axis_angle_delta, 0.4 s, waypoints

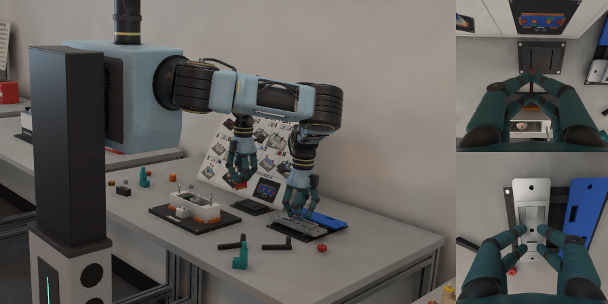R 499 -181 874, 0 0 -100, 100 1 0, 14, tips 19 -15 131, 19 15 131, -19 15 131, -19 -15 131. L 496 56 920, 0 0 -100, 1 -100 0, 0, tips 18 5 130, 19 -7 131, -19 -7 130, -19 5 130. Base. Camera -663 -1141 1422, 66 71 -25, 74 -67 4

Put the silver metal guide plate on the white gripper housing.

right position: 0.0 0.0 0.0; gripper: 1.4; index: 0.0 0.1 0.0; middle: 0.0 0.0 0.0; ring: 0.0 0.0 0.0
left position: -14.9 -0.8 2.6; rotation: 0.22 0.97 -0.02 0.6; thumb: 0.0 -1.8 -1.0; index: 0.0 3.0 -2.0; middle: 0.0 2.8 -1.9; ring: 0.0 -2.7 -1.8
base: 0.0 0.0 0.0
